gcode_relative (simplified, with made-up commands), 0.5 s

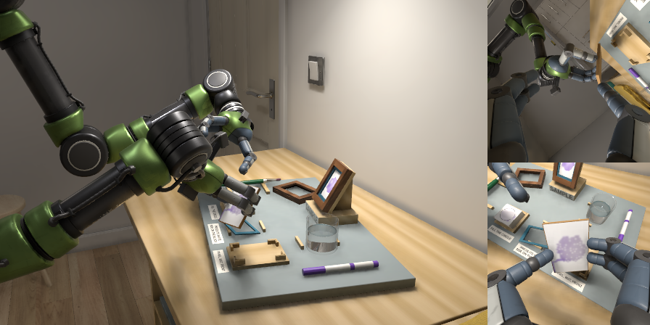R 516 -21 973, 65 33 -69, 52 -85 9, 45, tips 0 -29 129, 12 32 132, -12 32 132. L 502 74 1048, -36 -91 -21, 75 -15 -65, 90, tips 0 54 145, 12 -53 147, -12 -53 147. Base. Camera 384 -812 1310, 17 94 -30, 98 -18 -2

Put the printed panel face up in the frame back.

T1 G91 G1 X10.0 Y-8.5 Z-15.6 A-4.7 B16.2 C-12.3 S29.8
T2 G91 G1 X0.0 Y0.0 Z0.0 A0.0 B0.0 C0.0 S90.7
